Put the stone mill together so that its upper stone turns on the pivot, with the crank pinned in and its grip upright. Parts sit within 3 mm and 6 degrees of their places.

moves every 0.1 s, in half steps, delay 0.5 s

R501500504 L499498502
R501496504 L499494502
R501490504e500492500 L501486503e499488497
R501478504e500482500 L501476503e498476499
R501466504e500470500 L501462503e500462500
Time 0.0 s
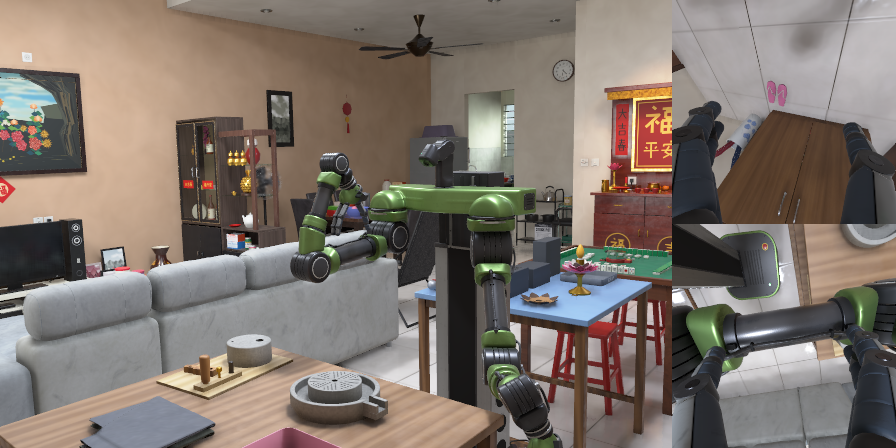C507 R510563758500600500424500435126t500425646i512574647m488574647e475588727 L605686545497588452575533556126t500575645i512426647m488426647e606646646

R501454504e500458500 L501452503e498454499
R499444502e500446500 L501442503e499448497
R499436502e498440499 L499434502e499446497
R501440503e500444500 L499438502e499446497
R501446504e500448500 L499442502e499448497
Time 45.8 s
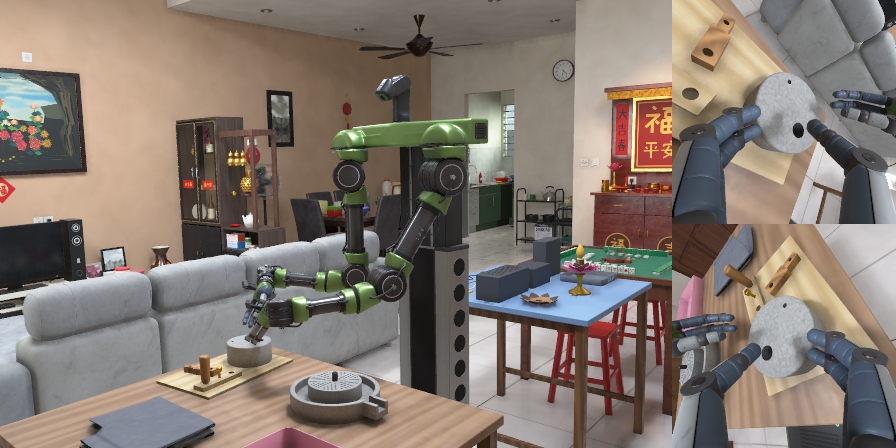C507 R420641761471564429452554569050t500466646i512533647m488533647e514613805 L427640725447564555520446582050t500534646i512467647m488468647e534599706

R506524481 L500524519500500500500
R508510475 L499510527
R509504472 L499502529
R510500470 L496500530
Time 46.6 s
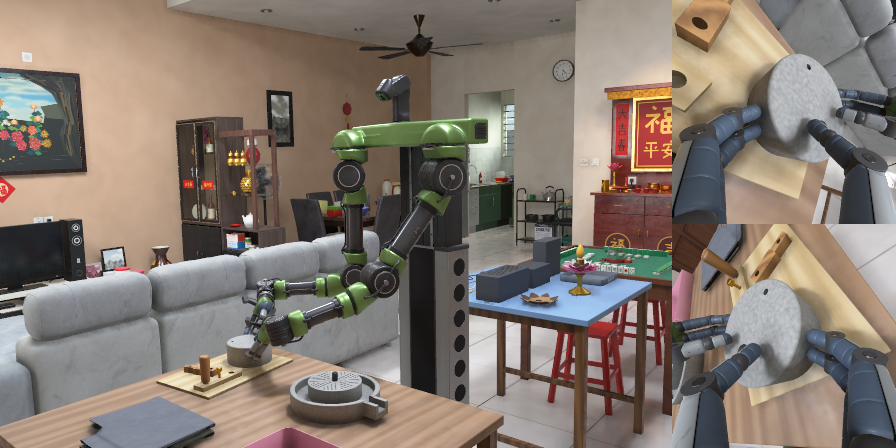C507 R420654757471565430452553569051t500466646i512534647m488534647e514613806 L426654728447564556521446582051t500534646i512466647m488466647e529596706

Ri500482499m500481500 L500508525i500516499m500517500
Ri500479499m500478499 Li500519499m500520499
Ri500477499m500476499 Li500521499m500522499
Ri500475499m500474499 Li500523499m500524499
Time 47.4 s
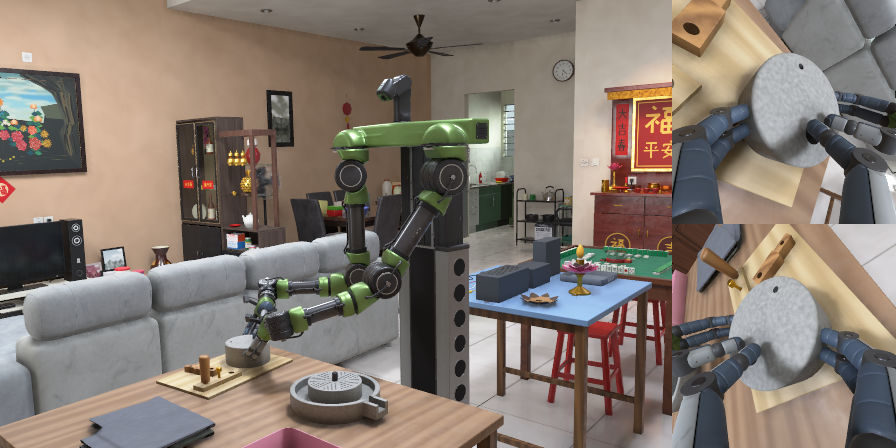C507 R421653754468567433453550572060t500466646i512543647m488544646e516613806 L425653730446566552518449584060t500534646i512457646m488456646e531597708

R510504476i500469495m500467495 L504504533i500530496m500532496
R511502474i500468495m500466495 L503502535i500531495m500533495
R511500472i500467494m500465494 L503500537i500532495m500535495
R509498472i500466494m500463493 L503498537i500533494m500536494
R509496472i500464493m500461492 L503496537i500534494m500538494
R509494473i500463492m500460491 L503494537i500536493m500540492
R511488474i500461492m500458491 L503490537i500537492m500542491
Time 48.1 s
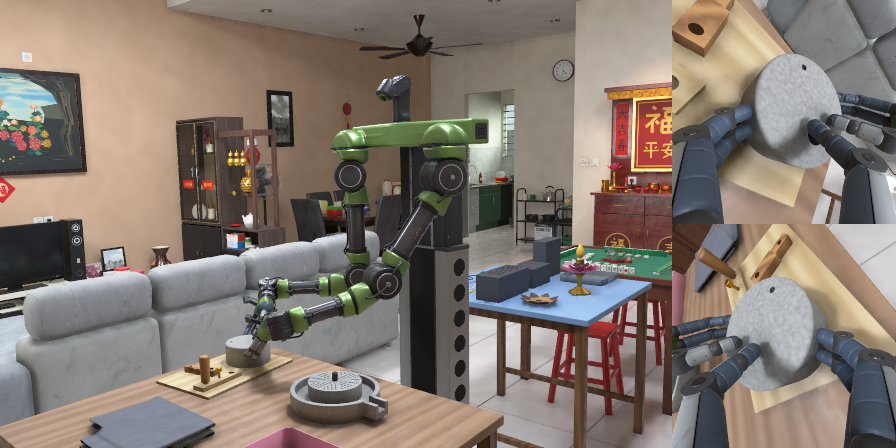C507 R421653755468567433453550573058t500466646i512541647m488542647e516613806 L425653730446567551517449584058t500534646i512459647m488458647e531598708

R511484474i500460491m500457490 L503484537i500539491m500543490
R511478474i500459490m500455489 L503478537i500540491m500545489
R510470476i500457489m500454488 L503470535i500542490
R509464478i500455488m500453487 L502462532i500543489m500546488
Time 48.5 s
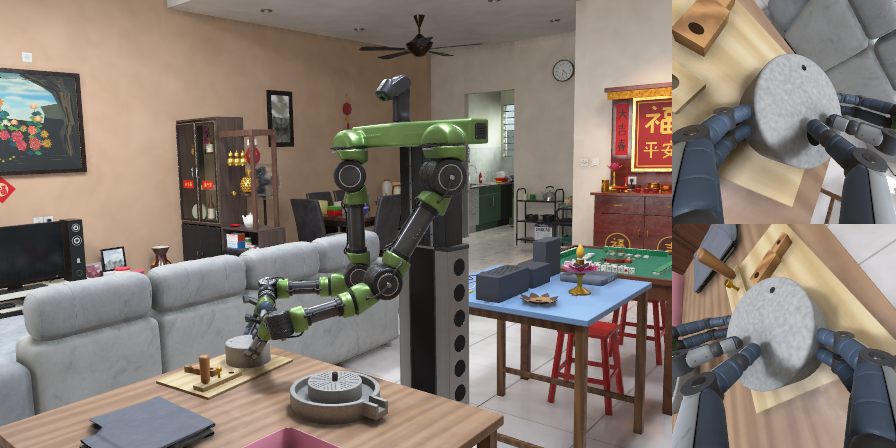C507 R421653755468568434454550573058t500466646i512541647m488542647e516613806 L425653730446567551517449585059t500534646i512459647m488457647e532599708

R509464478i500454487m500453486 L502460532i500545488m500547487
R510472476 Li500545487m500547486
Ri500455486m500453485 L501478534i500545487
Ri500455485m500453484 Li500545486m500547485
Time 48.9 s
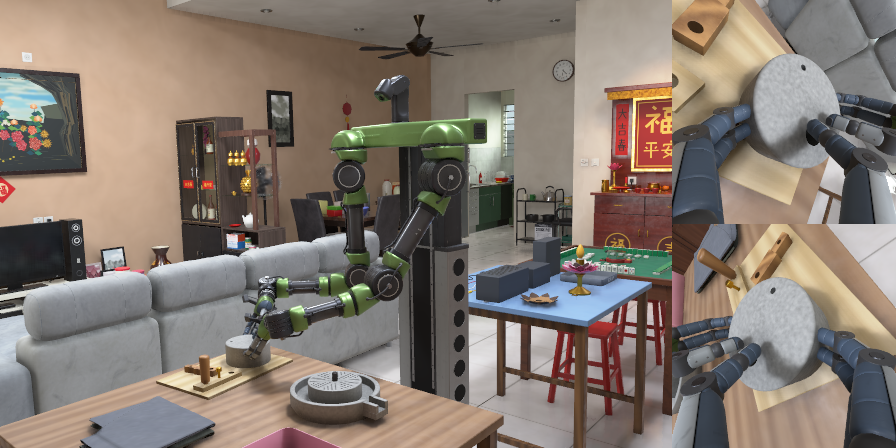C507 R421651754469568434455551573059t500466646i512542647m488543648e517613806 L425652730447567551516449584059t500534646i512458647m488457648e533599708

Li500545486
Li500546485m500547484
Ri500456485
R511488474
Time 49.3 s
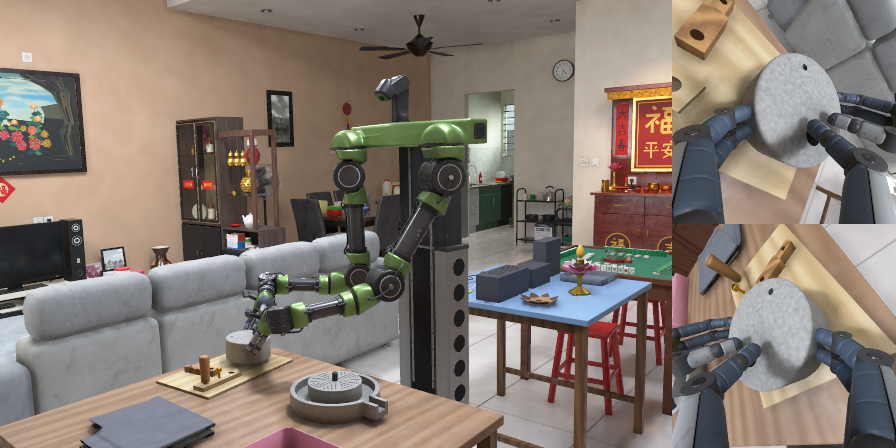C507 R421648755468568434455551573057t500466646i512540647m488541647e517613806 L425649730447567551516448584058t500534646i512459647m488458648e534600708

Rm500455485 Lm500546485
Rm500455485
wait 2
R509484473 L499478535
R509476473489488503500 L502472532509508505500
